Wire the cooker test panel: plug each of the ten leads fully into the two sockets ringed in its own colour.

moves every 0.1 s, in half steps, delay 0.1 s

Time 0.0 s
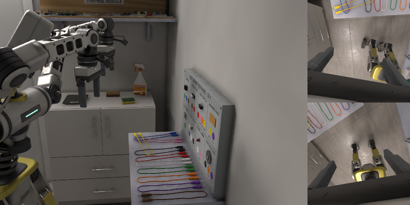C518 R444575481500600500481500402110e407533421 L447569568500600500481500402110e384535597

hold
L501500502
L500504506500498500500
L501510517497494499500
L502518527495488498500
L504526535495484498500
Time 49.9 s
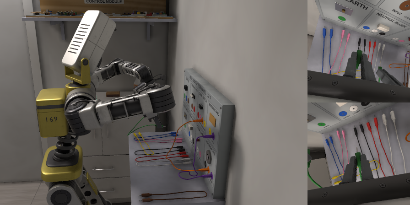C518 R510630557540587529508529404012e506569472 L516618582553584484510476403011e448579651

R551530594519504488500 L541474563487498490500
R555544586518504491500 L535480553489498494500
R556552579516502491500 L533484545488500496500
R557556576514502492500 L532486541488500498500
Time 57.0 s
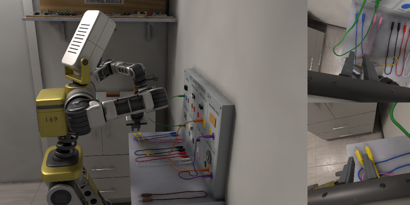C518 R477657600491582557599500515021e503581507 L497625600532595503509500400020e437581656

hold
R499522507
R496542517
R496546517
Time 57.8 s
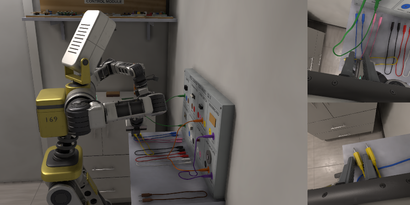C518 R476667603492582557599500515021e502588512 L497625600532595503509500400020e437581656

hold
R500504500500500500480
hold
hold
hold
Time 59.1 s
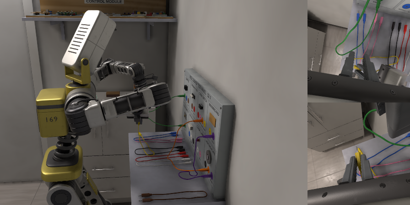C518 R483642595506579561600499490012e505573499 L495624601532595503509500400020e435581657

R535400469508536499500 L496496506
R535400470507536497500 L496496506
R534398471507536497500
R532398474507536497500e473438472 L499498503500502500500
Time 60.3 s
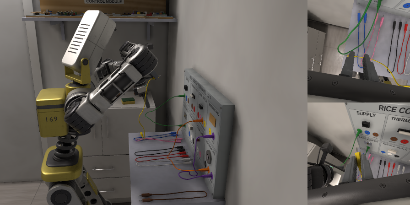C518 R505574578560566544559500419012e489538484 L495624602532595502508500400020e434581658

R534394484503534492500e453462523 L504502494
R536396483503536492500e450464531 L504504494
R536396483503536490500 L504504494
R537396485503536490500 L505504496500498500500
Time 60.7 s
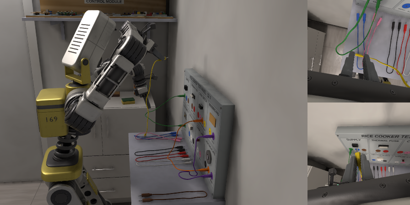C518 R513551574573562528536500407012e479530489 L496624601532595502508500400020e435581657

R533404486503532492500 L505504496
R528420489501526493500 L503504497
R520446490500518494500 L503502497
R509476496
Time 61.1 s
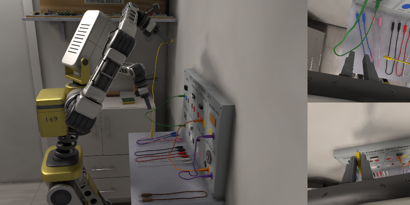C518 R520530571581558510513500401012e470527500 L496625600532595503509500400020e437581657

hold
hold
hold
hold
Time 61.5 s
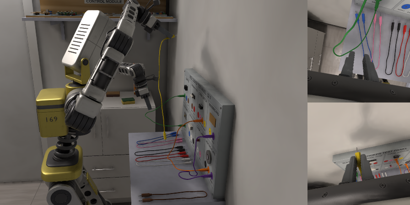C518 R521527571582557507509499400012e468527502 L497625600532595503509500400020e437581656

hold
R502500499
hold
hold
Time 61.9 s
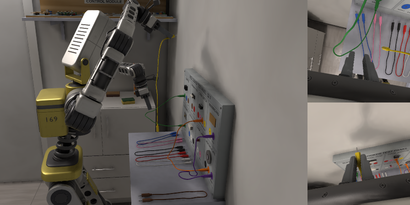C518 R521527571582557507509499400012e468527502 L497625600532595503509500400020e437581657

hold
hold
hold
hold
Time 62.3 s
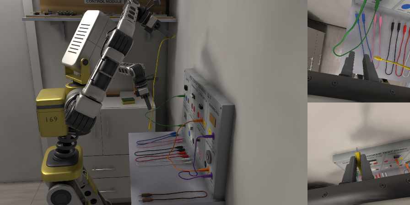C518 R521527571582557507509500400012e469527502 L497625600532595503509500400020e437581657

hold
hold
hold
hold
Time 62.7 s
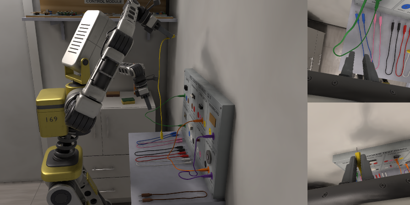C518 R521527571582557507509500400012e469527502 L497625600532595503509500400020e437581657

hold
hold
hold
hold
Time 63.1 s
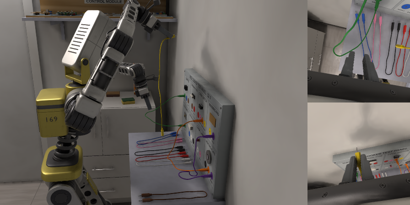C518 R521527571582557507509500400012e469527502 L497625600532595503509500400020e437581657

hold
hold
hold
hold
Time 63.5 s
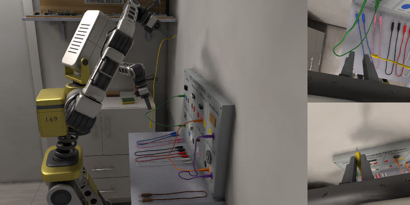C518 R521527571582557507509500400012e469527502 L497625600532595503509500400020e437581657

hold
hold
hold
hold
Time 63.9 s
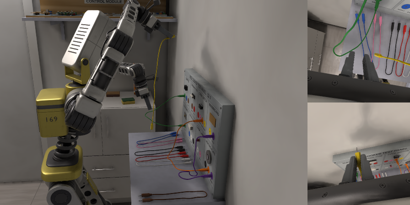C518 R521527571582557507509500400012e468527502 L497625600532595503509500400020e437581657

hold
hold
hold
hold
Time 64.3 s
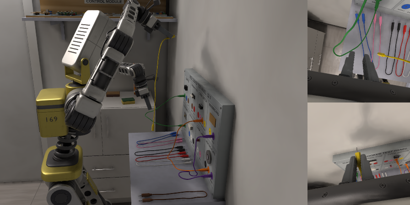C518 R521527571582557507509500400012e469527502 L497625600532595503509500400020e437581657

hold
hold
hold
hold
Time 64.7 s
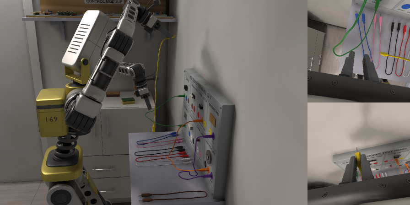C518 R521527571582557507509500400012e469527502 L497625600532595503509500400020e437581657

hold
hold
hold
hold
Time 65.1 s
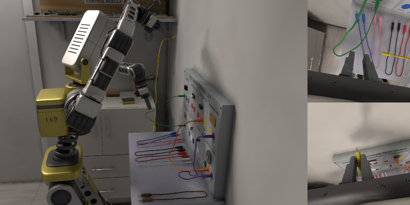C518 R521527571582557507509500400012e469527502 L497625600532595503509500400020e437581657

hold
hold
hold
hold
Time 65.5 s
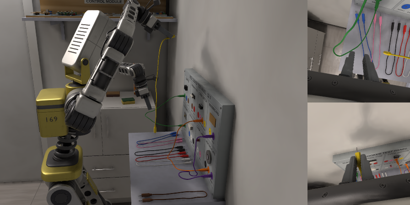C518 R521527571582557507509500400012e469527502 L497625600532595503509500400020e437581657

hold
hold
hold
hold
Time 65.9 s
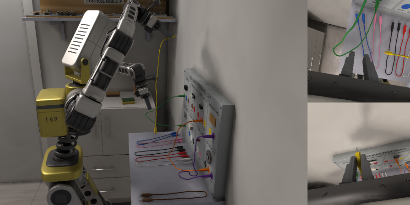C518 R521527571582557507509500400012e469527502 L497625600532595503509500400020e437581657

hold
hold
hold
hold
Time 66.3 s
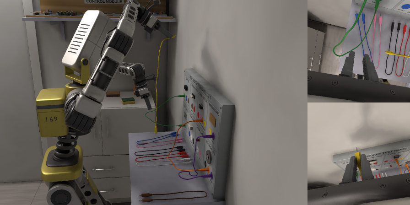C518 R521527571582557507509500400012e469527502 L497625600532595503509500400020e437581657

hold
hold
hold
hold
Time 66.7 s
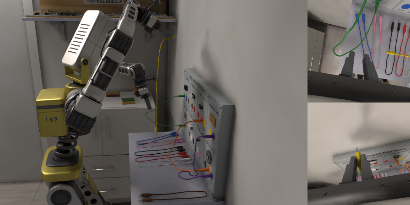C518 R521527571582557507509500400012e469527502 L497625600532595503509500400020e437581657

hold
hold
hold
hold
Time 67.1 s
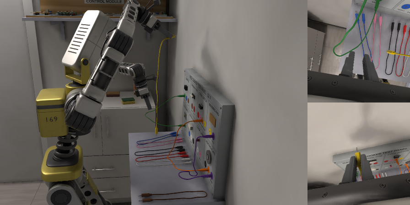C518 R521527571582557507509500400012e469527502 L497625600532595503509500400020e437581657

hold
hold
hold
hold
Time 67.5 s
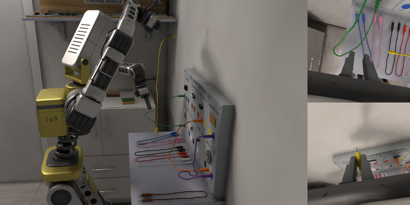C518 R521527571582557507509500400012e469527502 L497625600532595503509500400020e437581657

hold
hold
R512526502
R522552502501500502500
R523568499500500504500
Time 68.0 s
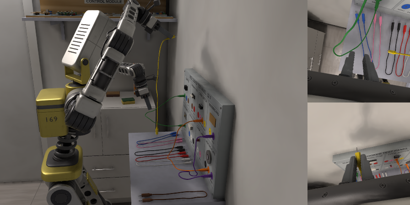C518 R522529571582557508509500400012e470528501 L497625600532595503509500400020e437581657

R510572498500500506500
R490572497500500511500 L500500500
R474570495499500513500
R454570493498500516500
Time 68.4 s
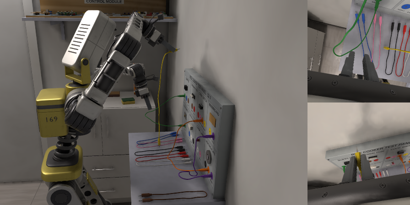C518 R524545571579561508509500400012e476530497 L497625600532595503509500400020e437581657

R440568490499500518500
R433568489499500518500
R436570487497500519500
R445580486497500519500e511506491
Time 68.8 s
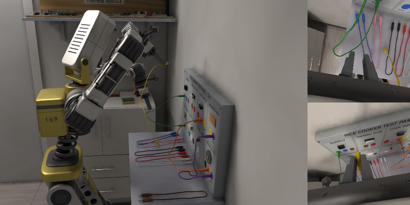C518 R512560569571570507509500400012e479531494 L497625600532595503509500400020e437581656

R456590483499502518500e517512489
R469598478499502518500e527520487
R481604475498500516500e533526486
R488608475500498515500
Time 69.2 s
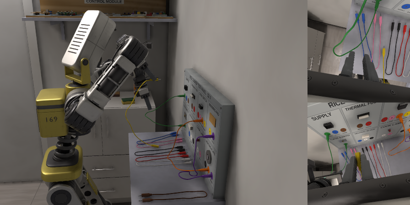C518 R502579565562578505509500400012e483534491 L497625600532595503509500400020e437581656

R491608473499500513500
R496606469497500514500
R501604465497500514500
R507602458499500513500
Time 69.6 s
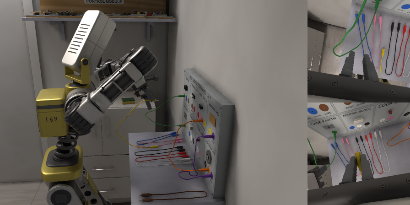C518 R500603559553585505509500400012e491542489 L497625600532595503509500400020e437581656

R513598453499500513500e532540467
R520594449499500513500
R526590446498500512500
R530588442500500511500
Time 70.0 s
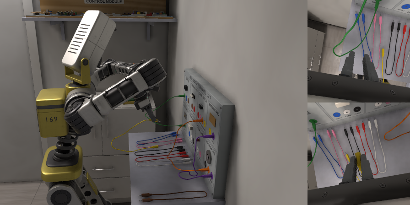C518 R503625549544590504509500400012e498551482 L497625600532595503509500400020e437581656

R530584442500500511500
R525570451499500509500
R520554464499500507500
R511530478
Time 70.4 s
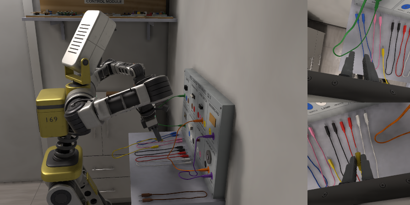C518 R509643537537593504509500400012e503562471 L497625600532595503509500400020e437581656

hold
hold
hold
hold
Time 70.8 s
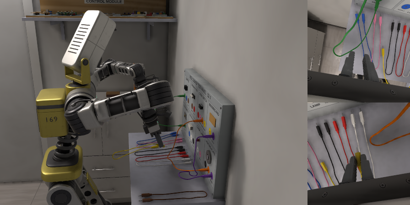C518 R510647534536593503509500400012e504564468 L497625600532595503509500400020e437581656

R500506494500500496500 L503518481500496496500
R497512488501500491500 L506538461503490490500
R494518481502500488500 L509556442503486486500
R493522477501500487500e501502502 L509564432504484483500e577516460
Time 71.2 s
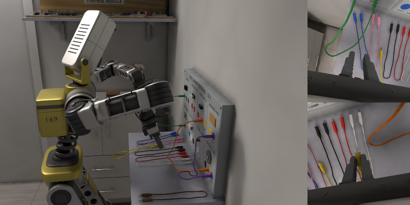C518 R510648532540592504509500400012e504565468 L498631594536593506514501401020e441582655

R493524477500500485500 L509568427504482483500e589522444
R493522477500500485500 L510566429504482483500e590536435
R493522477503500486500e503510503 L510568429503482481500e584544425
R493522477503500486500e504522500 L509566432503484481500
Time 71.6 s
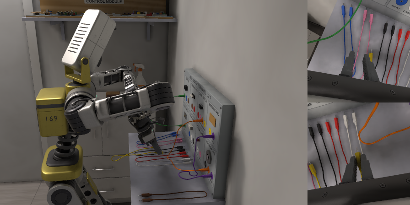C518 R508653527550587504509500400012e505566469 L500646579546588514527501404020e459588644

R494516481501500487500e507524501 L506554441503486486500
R496512484500500489500 L505542455502488488500
R497508493 L502524478
L500508494
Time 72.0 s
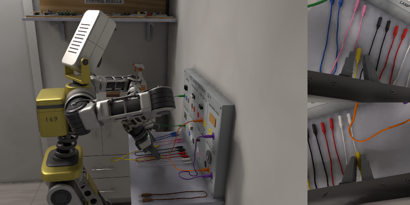C518 R507657523557582505509500400012e506570470 L501657567553582521536500407020e473598627

hold
hold
L509520505500496500497
L516540508500492500500
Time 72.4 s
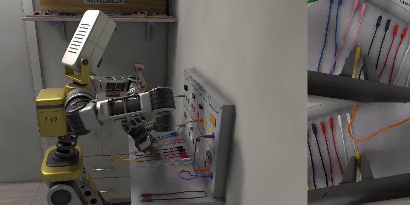C518 R507657523557582505509500400012e506571470 L501658567554582521537500407020e473599626

L518546506500492500500
L512538502
L505522502
L501506502500500500483
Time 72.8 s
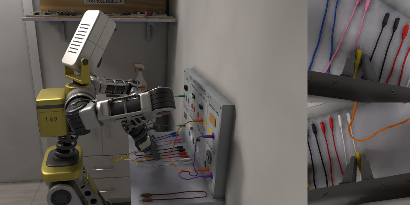C518 R507657523557582505509500400012e506571470 L505666568553582524541500409018e473604625

hold
L499502498
L491478495e504484500
R500498500501500502500 L482452492499502503500e505470502
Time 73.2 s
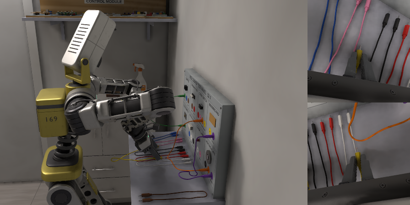C518 R507657523557582505509500400012e506571470 L504666568552582524541500409011e473604625

R490486497499500509500 L479434491496508506500
R480470498499500520500 L481432491495516513500
R466448497501500534500 L491430495491526521500
R454430493503500544500 L500426494487536527500
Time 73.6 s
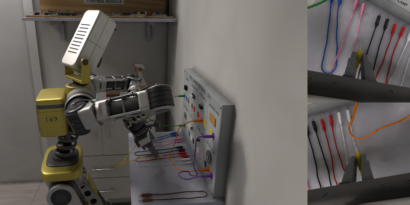C518 R504652523548588505509501400012e505567467 L500652566548586516533500406011e473597628

R455414484506498541500 L510420483484534524500
R464408476507498532500 L522414465484528513500
R479414465509500516500 L534416447487516501500e515456474
R494422459512502502500 L540422434490504491500e529458456
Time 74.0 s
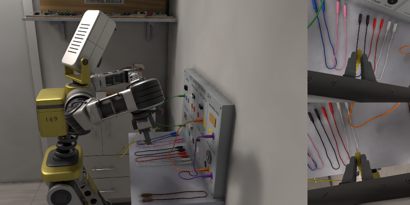C518 R496634519524597510509508401012e495558448 L504634561538593496511492401011e468587634

R501426456510502494500 L542426429490500487500e532462446
R503426455510502492500 L543426431491498484500
R504426457511502491500 L543426431491498484500
R506426456511502491500 L543426431489498485500
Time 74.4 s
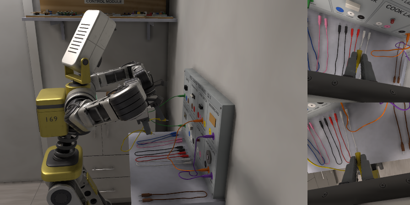C518 R496617510528594518508516402012e482559430 L513617546546588490510484402011e475578623

R510428455511502489500 L544428428489498485500
R519432457513502488500 L546430427489498483500
R546442460514504488500 L546442427486498486500
R575456461515506485500 L546454427485498489500e510482444
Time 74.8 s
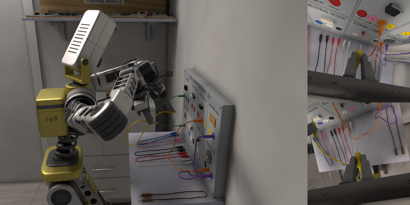C518 R499602500536589527509525404012e469567417 L522602530556581484509475404011e479572610

R596476469515506485500 L541474438486498493500
R605490476515506485500e493522492 L533490448485500495500
R609498481515506483500e499514498 L529500454486500497500
R608504484513506484500e506512500 L530504457487500499500
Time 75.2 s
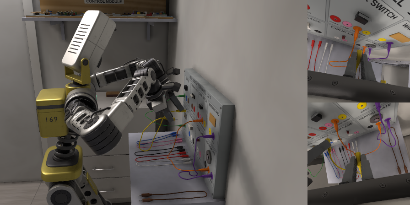C518 R520597494546581535508536407012e465574413 L531597517560577476509464407011e482570599

R596522487513504488500e510510503 L532522463488500498500
R581542493510502492500 L535542475493500499500
R558554498504502494500 L532554489
R536554503 L526554500
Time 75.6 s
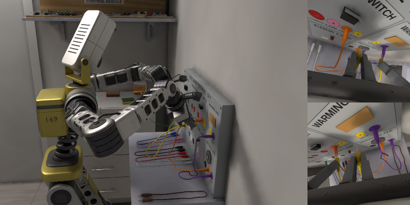C518 R539603491553575540508542410012e467577413 L538603509560575471509458410011e483575593

R515534505 L514534503
R503512503
hold
hold
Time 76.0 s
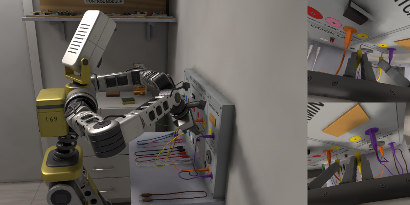C518 R543609491554574540509542410012e468578413 L541609510560574471509458410011e484580593

hold
hold
hold
hold
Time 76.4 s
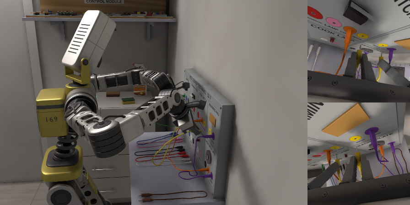C518 R543609491554574540508542410012e468578413 L541609510560574471509458410011e484579593

hold
hold
hold
hold
